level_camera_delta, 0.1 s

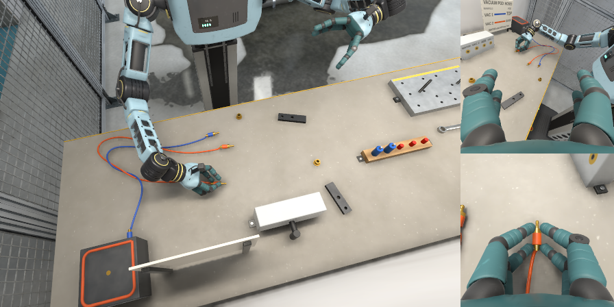R -84 800 291, 71 71 3, 5 0 -100, 5, tips 19 -10 131, 19 12 131, -19 12 131, -19 -14 132. L 292 544 643, -82 35 -45, -56 -34 76, 112, tips 19 66 131, 19 -66 131, -19 -66 131, -19 66 131. Base. Camera 828, -3 89 45, 100 3 0

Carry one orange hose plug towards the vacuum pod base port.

R501502499500500500495t500505499i500495500m500495500r500507499 L500500499 B500500500
